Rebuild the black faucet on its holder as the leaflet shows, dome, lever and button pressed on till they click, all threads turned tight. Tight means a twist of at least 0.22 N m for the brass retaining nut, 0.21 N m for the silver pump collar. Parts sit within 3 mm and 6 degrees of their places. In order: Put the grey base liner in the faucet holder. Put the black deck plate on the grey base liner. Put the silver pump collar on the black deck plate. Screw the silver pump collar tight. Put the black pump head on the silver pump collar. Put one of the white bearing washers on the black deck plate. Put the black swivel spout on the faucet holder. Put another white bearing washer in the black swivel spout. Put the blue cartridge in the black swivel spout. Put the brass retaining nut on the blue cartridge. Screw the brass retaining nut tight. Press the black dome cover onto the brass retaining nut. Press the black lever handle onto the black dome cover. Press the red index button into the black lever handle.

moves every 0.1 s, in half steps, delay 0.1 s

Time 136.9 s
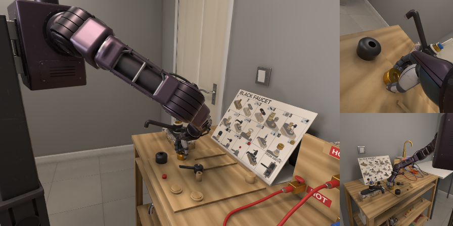C518 R518613447500600500450500587038t512513605i518563606m503563606r489561602l477563592e510536375

Rt501515497i499496499m500499499
Rt502520495i499491498m501496498
Rt501517496
Rt501519495i500486497m500491498r500496500l500496500
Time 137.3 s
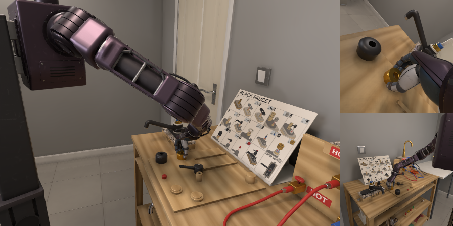C518 R518613447500600500450500587036t513517604i517565605m503566605r489562602l477563591e510536375

Rt500518496
Rm500490499
hold
R498490500
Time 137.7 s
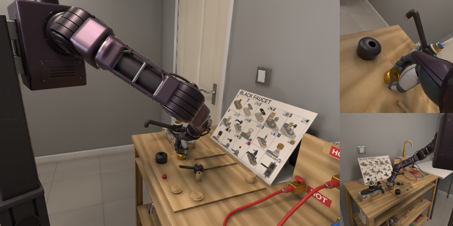C518 R518613447500600500450500587035t513516604i518563605m503565605r489558602l477559591e510536375

R498474500
R497456505e514472487
R496442511e516466488
R496432528e516468501
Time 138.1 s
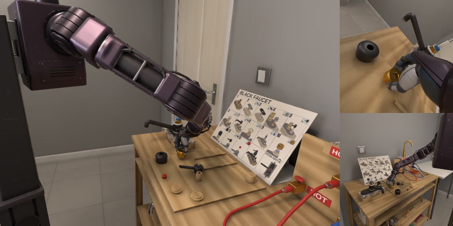C518 R518607447500600500450500587035t513516604i518563605m503564606r489558602l477559591e512531373

R494428550e517472521
R494426569502500500500e517476539
R494426579
R492424586
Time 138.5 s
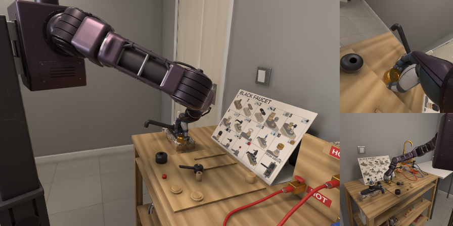C518 R517590460500600501450500587035t513516604i518563605m503564606r489558602l477559591e516526380

R492424586
R492426586
R492428586
R491436584
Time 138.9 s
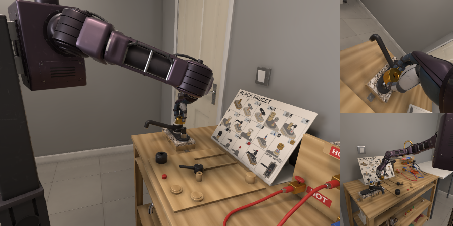C518 R516577476500600500450500587035t512516604i518563605m503564606r489558602l477559591e517522395

R491450584
R494476569
R494504548
R495524524502500500500e489510527
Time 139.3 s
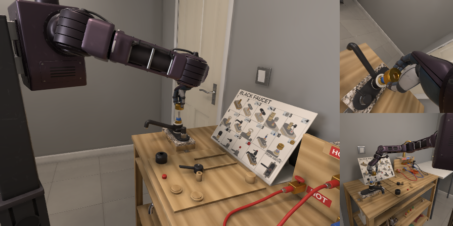C518 R516570491500600500450500587035t512516604i518563605m503564606r489558602l477559591e515520409

R498536509e492512512
R498536500
R498534498
R496524501
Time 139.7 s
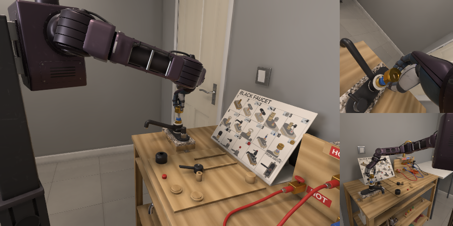C518 R516578493500600501450499587035t512516604i518563605m503564606r489558602l477559591e514523411

R496512501
hold
hold
hold
hold
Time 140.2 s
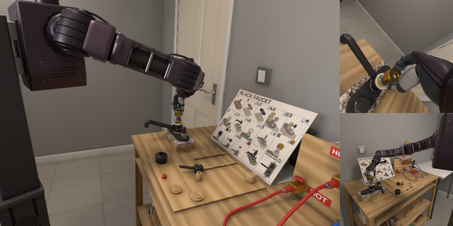C518 R515579493500600501450499587035t512516604i518563605m503564606r489558602l477559591e513524411

hold
R496498499
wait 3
R496498501501500496500
R494500501502500491500
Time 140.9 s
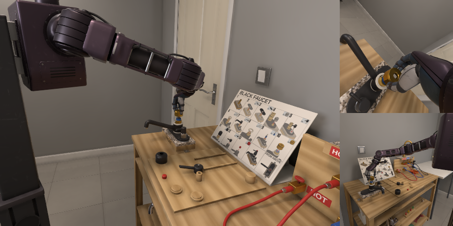C518 R515580493501600501450499587035t512516604i518563605m503564606r489558602l477559591e513524410

R494502501502500491500
R496506501
R496510499
R496512499
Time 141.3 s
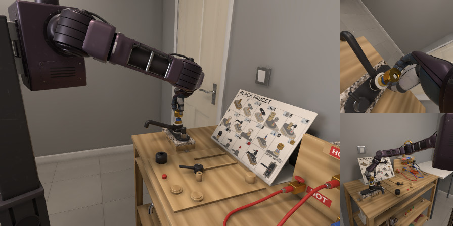C518 R515581493504600502450500587035t512516604i518563605m503564606r489558602l477559591e513524410

R496510501
R498510500
R498510500
R496510501
